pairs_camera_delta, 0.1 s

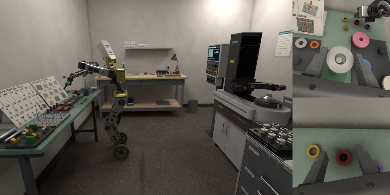R -1118 -119 2160, -56 83 6, -30 -26 92, 52. L -781 -277 1999, -76 61 21, 5 -26 96, 50. Base. Camera 501, 0 -96 -27

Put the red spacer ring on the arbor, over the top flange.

R: position x=+0 y=+6 z=+2 | L: position x=+0 y=+3 z=+1 grip=-10 | base forward=+0 left=+0 turn_left=+0.0
